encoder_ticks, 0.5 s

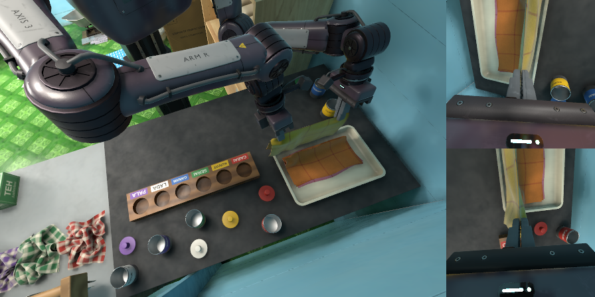R joints 82 5 -101 84 -67 -26 98, 502 74 172, 34 10 -93, 88 -39 28, 2. L joints 23 -8 23 88 -44 -96 -92, 582 249 171, 26 -11 -96, -87 41 -28, 2. Torso joints 814. Base. Camera 621 -205 693, -36 23 -91, 68 73 -8
2976,2107,898,3003,1287,1756,3162,2,2304,1962,2306,3050,1548,957,1002,2,814,0,0,2048

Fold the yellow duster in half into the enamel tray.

2986,2087,873,2903,1345,1733,3066,0,2404,1993,2329,2891,1563,1064,977,0,814,0,0,2048
